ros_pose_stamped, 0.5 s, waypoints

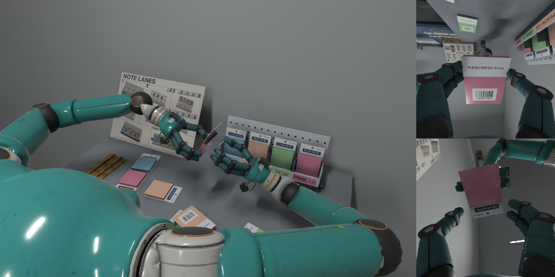R 458 -117 231, -1 90 43, -99 -6 11, 78, tips 0 -48 146, 12 48 147, -12 47 147. L 458 -50 216, -1 -90 -43, 100 -1 0, 73, tips 0 47 145, 12 -43 147, -12 -43 147. Base. Camera -161 -363 690, 76 36 -54, 43 -90 -1
right_pose: {position: {x: 0.4578, y: -0.1169, z: 0.2308}, orientation: {x: -0.352, y: 0.398, z: 0.637, w: 0.557}}
right_gripper: {position: 0.0782}
right_thumb: {thumb_x: 0.0000, thumb_y: -0.0482, thumb_z: 0.1457}
right_index: {index_x: 0.0115, index_y: 0.0475, index_z: 0.1466}
right_middle: {middle_x: -0.0115, middle_y: 0.0467, middle_z: 0.1469}
left_pose: {position: {x: 0.4577, y: -0.0496, z: 0.2164}, orientation: {x: 0.602, y: 0.594, z: -0.379, w: 0.375}}
left_gripper: {position: 0.0730}
left_thumb: {thumb_x: 0.0000, thumb_y: 0.0466, thumb_z: 0.1453}
left_index: {index_x: 0.0115, index_y: -0.0435, index_z: 0.1466}
left_middle: {middle_x: -0.0115, middle_y: -0.0434, middle_z: 0.1467}
base: {forward: 0.0000, left: 0.0000, turn_left: 0.000}

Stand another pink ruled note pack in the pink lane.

right_pose: {position: {x: 0.4583, y: -0.0826, z: 0.2518}, orientation: {x: -0.344, y: 0.398, z: 0.638, w: 0.563}}
right_gripper: {position: 0.0832}
right_thumb: {thumb_x: 0.0000, thumb_y: -0.0512, thumb_z: 0.1457}
right_index: {index_x: 0.0115, index_y: 0.0495, index_z: 0.1466}
right_middle: {middle_x: -0.0115, middle_y: 0.0497, middle_z: 0.1469}
left_pose: {position: {x: 0.4577, y: -0.0493, z: 0.2161}, orientation: {x: 0.602, y: 0.595, z: -0.378, w: 0.375}}
left_gripper: {position: 0.0582}
left_thumb: {thumb_x: 0.0000, thumb_y: 0.0341, thumb_z: 0.1444}
left_index: {index_x: 0.0115, index_y: -0.0346, index_z: 0.1459}
left_middle: {middle_x: -0.0115, middle_y: -0.0346, middle_z: 0.1460}
base: {forward: 0.0001, left: 0.0000, turn_left: 0.000}
